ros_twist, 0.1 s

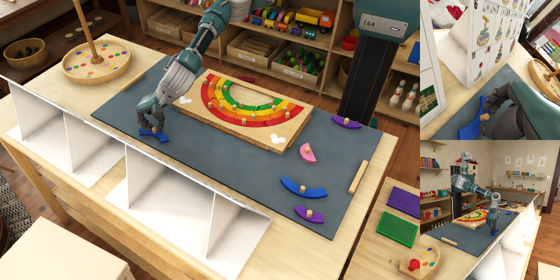R 687 -457 43, 0 0 -100, 25 -97 0, 21, tips 15 29 125, 24 65 126, 7 65 126, -9 40 66, -21 39 60. Base. Camera 1189 148 780, -54 -42 -73, -56 83 -6

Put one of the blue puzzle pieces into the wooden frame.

twist: {linear: {x: 0.002, y: 0.000, z: -0.016}, angular: {x: 0.00, y: 0.00, z: 0.00}}
gripper: {position: 0.008}
thumb: {thumb_x: 0.000, thumb_y: 0.014, thumb_z: 0.000}
index: {index_x: 0.004, index_y: -0.016, index_z: 0.000}
middle: {middle_x: 0.000, middle_y: -0.015, middle_z: 0.000}
ring: {ring_x: 0.000, ring_y: 0.000, ring_z: 0.000}
little: {little_x: 0.000, little_y: 0.000, little_z: 0.000}
cmd_vel: {linear: {x: 0.000, y: 0.000}, angular: {z: 0.00}}
